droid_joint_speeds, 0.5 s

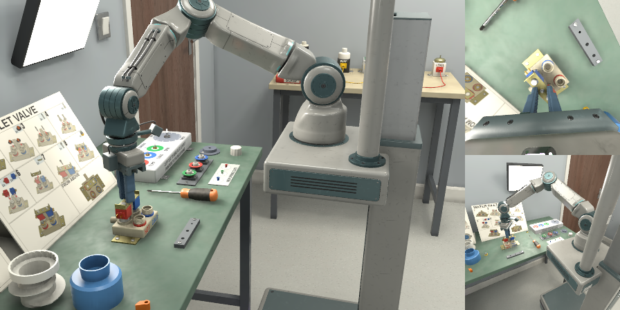R joints -10 60 56 93 -56 60 -154, 457 395 87, 0 0 -100, -85 53 0, 18. Torso joints 546. Base. Camera -77 1350 603, 26 -90 -36, -96 -28 0

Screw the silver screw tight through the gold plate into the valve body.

[0.00, 0.00, 0.00, 0.01, 0.00, -0.01, 0.01, 1.00, 0.000, 0.000, 0.000, 0.000]
